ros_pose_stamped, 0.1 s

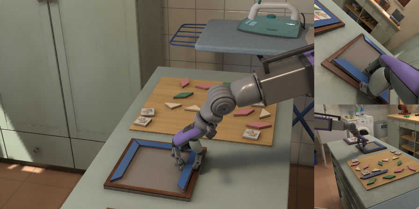R 640 251 32, -12 -1 -99, 99 9 -12, 20, tips 16 30 122, 24 65 123, 6 65 123, -8 29 64, -17 31 56. Base. Camera 286 1260 814, 35 -80 -48, -92 -38 -4
pose: {position: {x: 0.6397, y: 0.2505, z: 0.0325}, orientation: {x: -0.672, y: -0.738, z: 0.045, w: 0.041}}
gripper: {position: 0.0200}
thumb: {thumb_x: 0.0162, thumb_y: 0.0296, thumb_z: 0.1218}
index: {index_x: 0.0242, index_y: 0.0646, index_z: 0.1230}
middle: {middle_x: 0.0062, middle_y: 0.0646, middle_z: 0.1227}
ring: {ring_x: -0.0077, ring_y: 0.0290, ring_z: 0.0640}
little: {little_x: -0.0167, little_y: 0.0309, little_z: 0.0563}
base: {forward: 0.0000, left: 0.0000, turn_left: 0.000}

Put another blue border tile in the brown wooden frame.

pose: {position: {x: 0.6404, y: 0.2491, z: 0.0284}, orientation: {x: -0.673, y: -0.737, z: 0.046, w: 0.041}}
gripper: {position: 0.0051}
thumb: {thumb_x: 0.0182, thumb_y: 0.0448, thumb_z: 0.1167}
index: {index_x: 0.0228, index_y: 0.0561, index_z: 0.1211}
middle: {middle_x: 0.0063, middle_y: 0.0571, middle_z: 0.1199}
ring: {ring_x: -0.0080, ring_y: 0.0293, ring_z: 0.0626}
little: {little_x: -0.0159, little_y: 0.0309, little_z: 0.0568}
base: {forward: 0.0000, left: 0.0002, turn_left: 0.000}
